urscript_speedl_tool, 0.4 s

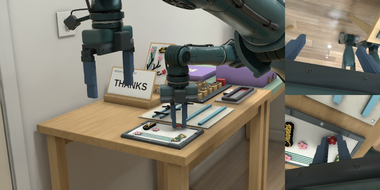R 96 393 1127, 0 100 0, 100 0 2, 20. L -73 188 798, 0 100 0, 57 0 82, 110. Base. Camera 420, -1 26 97, 100 4 0

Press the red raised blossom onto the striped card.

speedl(in_tool([0.000, 0.000, 0.014, 0.00, 0.00, 0.00]), a=5) # right
rq_move(175) # right
speedl(in_tool([0.000, 0.000, 0.000, 0.00, 0.00, 0.00]), a=5) # left
rq_move(0) # left
set_base([0.000, 0.000, 0.000])
